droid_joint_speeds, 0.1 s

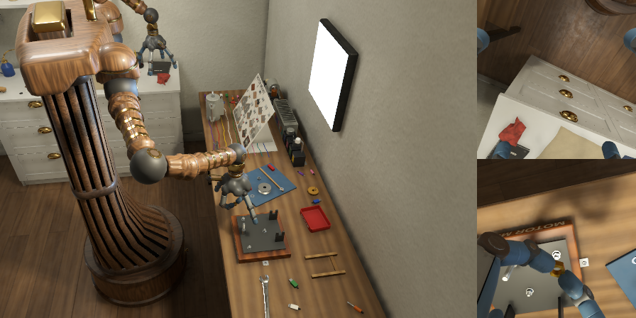R joints 92 90 -117 121 75 -67 11, 446 -521 954, 1 0 -100, 93 37 0, 13, tips 0 -16 162, 122 0 174, 0 16 162, -126 0 173. L joints 107 124 -111 139 100 -52 83, 329 529 1127, 0 0 -100, -49 -87 0, 195, tips 0 110 179, 110 0 179, 0 -110 179, -110 0 179. Torso joints 446. Base. Camera 46 -1587 2166, 27 72 -64, 94 -34 2

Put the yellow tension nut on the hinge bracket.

[0.07, 0.03, 0.00, -0.44, 0.23, 0.11, -0.37, 1.00, 0.000, 0.000, 0.000, 0.000, 0.000, 0.000, 0.000, 0.000, 0.000, 0.000, 0.000, 0.000, -0.02, -0.02, -0.03, 0.00, -0.04, 0.01, 0.02, 0.00, 0.000, 0.000, 0.000, 0.000, 0.000, 0.000, 0.000, 0.000, 0.000, 0.000, 0.000, 0.000, 0.012, 0.000, 0.000, 0.00]
